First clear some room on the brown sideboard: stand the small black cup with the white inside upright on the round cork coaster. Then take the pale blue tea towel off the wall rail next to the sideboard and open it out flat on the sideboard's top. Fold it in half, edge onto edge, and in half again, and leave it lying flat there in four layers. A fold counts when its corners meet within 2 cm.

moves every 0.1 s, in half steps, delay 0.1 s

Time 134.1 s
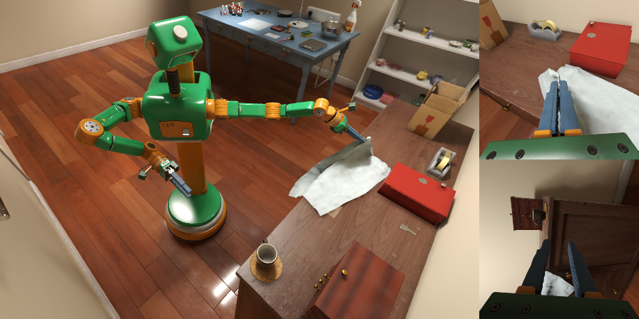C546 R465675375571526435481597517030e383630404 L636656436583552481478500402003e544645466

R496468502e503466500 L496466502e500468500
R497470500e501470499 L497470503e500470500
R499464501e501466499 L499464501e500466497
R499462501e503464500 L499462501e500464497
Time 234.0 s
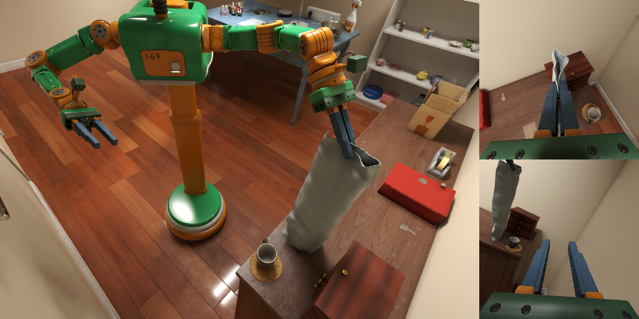C546 R428596357574504433438465429030e350590437 L563581335535567435412500452003e526555422

L513532523501494501500
L516532523501494501500
L518534525500494500500
L517534527499494499500
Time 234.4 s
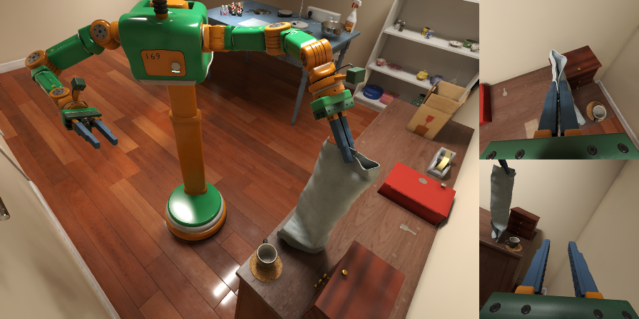C546 R428596357574504433438465429030e350590437 L567588340538567436414500449003e532558427

L520534530499494499500
L523534530500492500500
L522534529500492500500
L520532528499492499500
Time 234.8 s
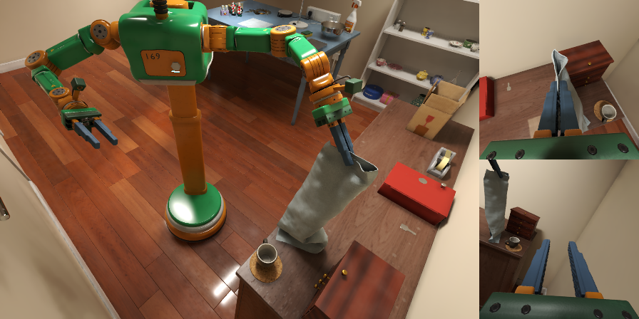C546 R428596357574504433438465429030e350590437 L572596345541566437417500445003e537561433

L520532528499492499500
L522534529499492499500
L522534529499494499500
L522534529501494499500
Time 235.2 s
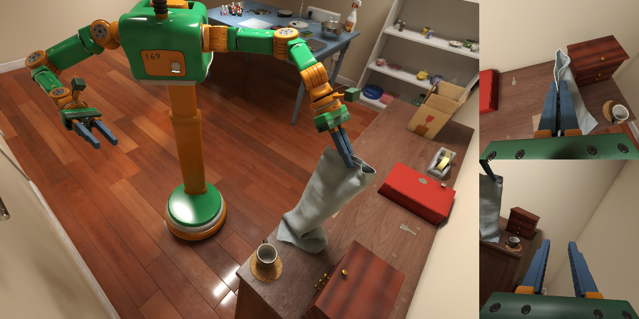C546 R428597357574504433438465429030e350590437 L578604351546565439420500440003e540565438

L522532529500492500500
L522532529499494499500
L522532529499496499500
L520532530499494499500
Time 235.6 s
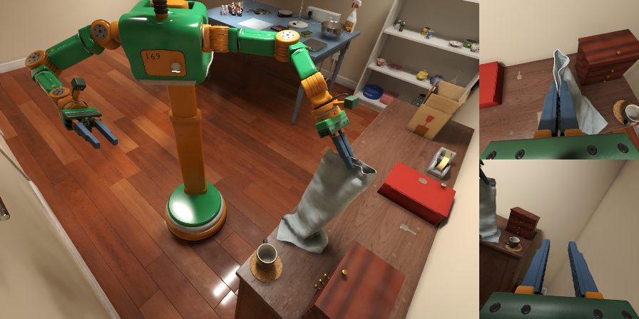C546 R428597357574504433438465429030e350590437 L583612357549564441423500436003e541568442

L520530530
L522530529500496500500
L522532529500494500500
L520532528499494499500
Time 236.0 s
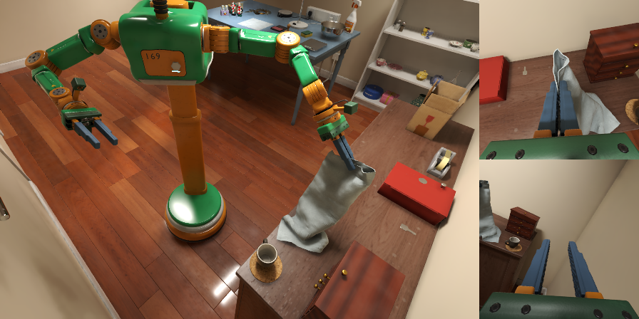C546 R428596357574504433438465429030e350590437 L589619363551563442425500434003e542570445

L520532528499496499500
L522532529499496499500
L522530529499496499500
L519528526501496499500
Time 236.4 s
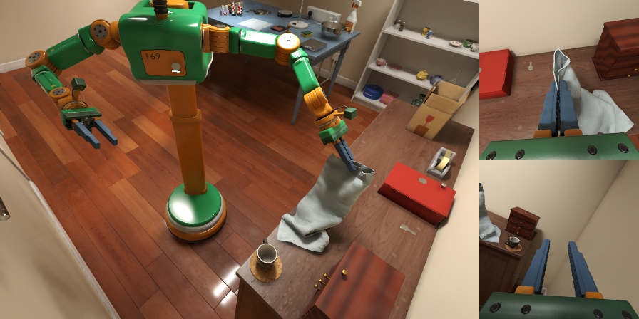C546 R428596357574504433438465429030e350590437 L594627368554562443427500431003e543573447

L516524523501496499500
L511516517500496500500
L505508511
L501504507
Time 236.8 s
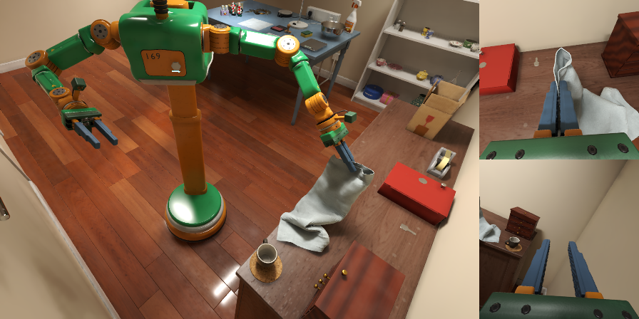C546 R428596357574504433438465429030e350590437 L598633373555562445429500429003e543574448

hold
hold
hold
L496498501499500499500
L496496501
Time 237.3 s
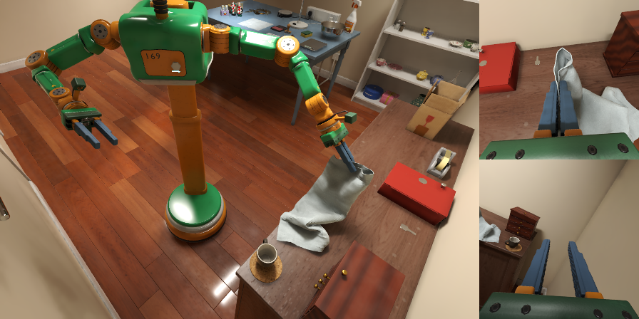C546 R428596357574504433438465429030e350590437 L599633373556562445430500429003e543574447

L497490500
L494484497
L490470490501502501500
L486458485501504501500
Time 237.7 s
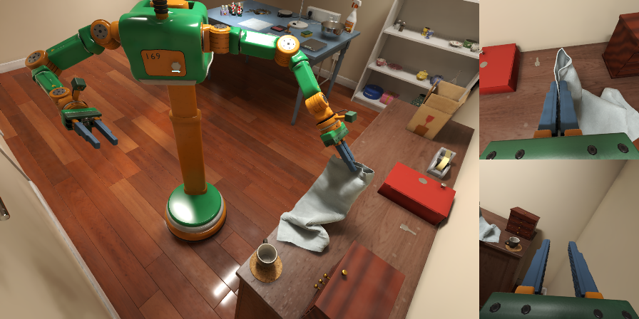C546 R428596357574504433438465429030e350590437 L598632373556562445430500429003e543574448

L484452482500504500500
L485448481500504500500
L485448481501504501500
L484448480501506501500
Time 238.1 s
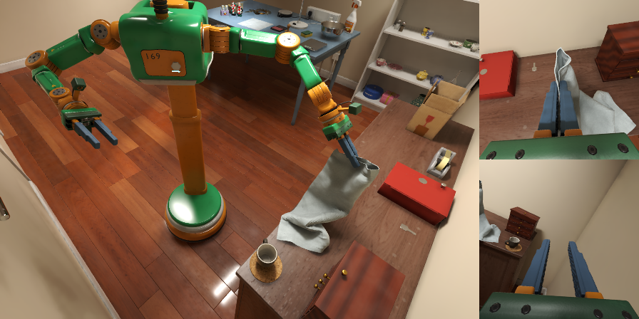C546 R428596357574504433438465429030e350590437 L595622369553563444427500431003e543572448

L482448478500508500500
L479448478500508500500
L479450478500508500500
L481450480500508500500
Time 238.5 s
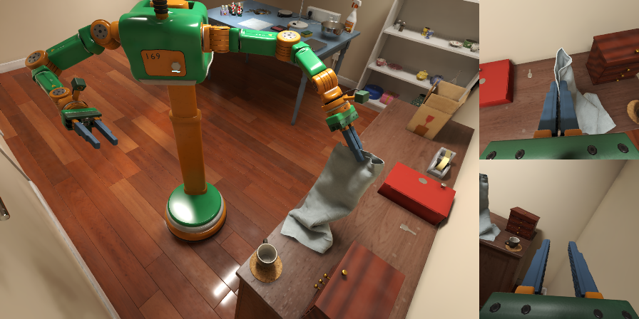C546 R428596357574504433438465429030e350590437 L592611364549565442424500435003e543569446

L481452482500508500500
L482458484500508500500
L486468488500506500500
L490480493
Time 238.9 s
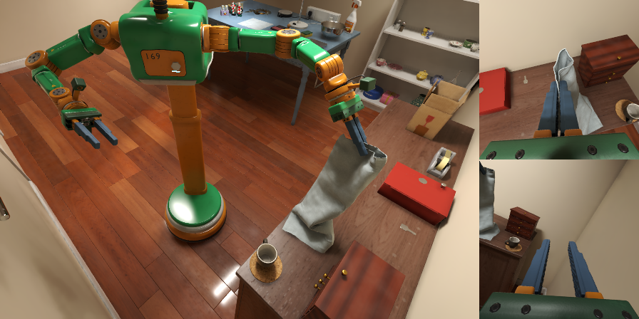C546 R428596357574504433438465429030e350590437 L588600359545565439420500440003e542566443

L493490498
hold
hold
L498498504500502500500
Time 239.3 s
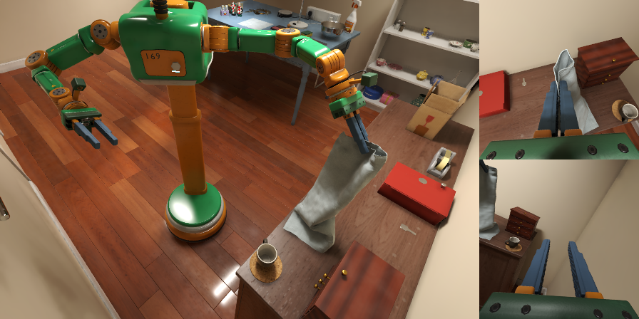C546 R428597357574504433438465429030e350590437 L587598358544565439419500441003e541565442

hold
hold
hold
L503500509499498499500
